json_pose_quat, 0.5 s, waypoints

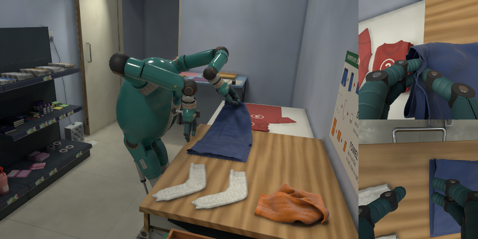R 332 -439 977, 0 18 -98, 1 98 18, 34, tips 0 -26 145, 12 25 146, -12 25 146. L 493 -12 1039, 63 33 -70, 0 -91 -42, 0, tips 0 8 146, 12 -4 146, -12 -6 147. Base. Camera 616 -1621 1476, -26 91 -33, 96 28 3
{"right": {"position": [0.332, -0.439, 0.977], "rotation": [0.000, 0.003, 0.996, 0.089], "gripper": 0.034, "thumb": [0.000, -0.026, 0.145], "index": [0.012, 0.025, 0.146], "middle": [-0.012, 0.025, 0.146]}, "left": {"position": [0.493, -0.012, 1.039], "rotation": [0.205, -0.919, 0.073, -0.328], "gripper": 0.000, "thumb": [0.000, 0.008, 0.146], "index": [0.012, -0.004, 0.146], "middle": [-0.012, -0.006, 0.147]}, "base": [0.000, 0.000, 0.000]}

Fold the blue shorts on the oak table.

{"right": {"gripper": 0.033}, "left": {"position": [0.492, -0.013, 1.039], "rotation": [0.206, -0.919, 0.073, -0.328], "thumb": [0.000, -0.018, 0.130], "index": [0.012, 0.015, 0.136], "middle": [-0.012, 0.016, 0.136]}, "base": [0.000, -0.034, 0.000]}
